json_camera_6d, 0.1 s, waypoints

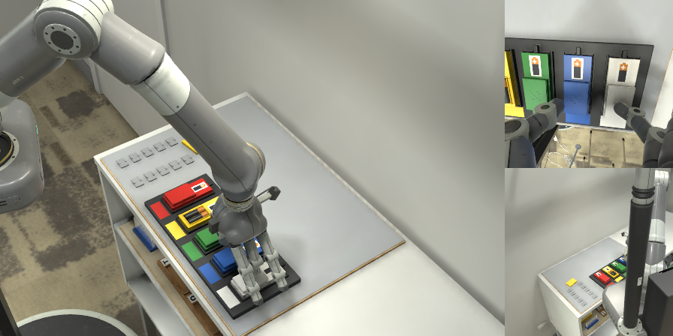R -33 181 1503, -3 67 74, 56 63 -54, 77, tips 0 -50 176, 30 125 157, 0 50 179, -30 122 159. Base. Camera 1248, -2 -72 -69
{"arm": {"position": [-0.033, 0.181, 1.503], "rotation": [0.829, -0.399, 0.391, 0.558, 0.628, -0.542], "gripper": 0.077, "thumb": [0.000, -0.050, 0.176], "index": [0.030, 0.125, 0.157], "middle": [0.000, 0.050, 0.179], "ring": [-0.030, 0.122, 0.159]}, "base": [0.000, 0.000, 0.000]}

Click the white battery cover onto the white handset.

{"arm": {"position": [-0.033, 0.177, 1.498], "rotation": [0.829, -0.400, 0.392, 0.559, 0.628, -0.541], "gripper": 0.076, "thumb": [0.000, -0.050, 0.176], "index": [0.030, 0.125, 0.157], "middle": [0.000, 0.050, 0.179], "ring": [-0.030, 0.125, 0.157]}, "base": [0.001, 0.000, 0.000]}
